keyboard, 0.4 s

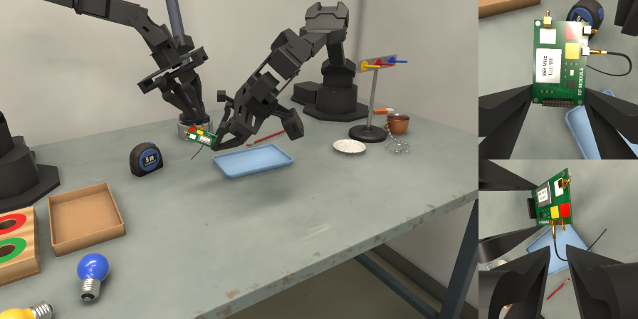R -97 233 694, 44 90 -2, -86 43 26, 14. L -50 282 647, -60 77 23, 12 -19 97, 44. Camera 394, -2 45 89, 100 4 0

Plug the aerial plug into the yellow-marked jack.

R> a53 r52 s6 l1 L> d10 f4 w11 i2 q4 l4 x10
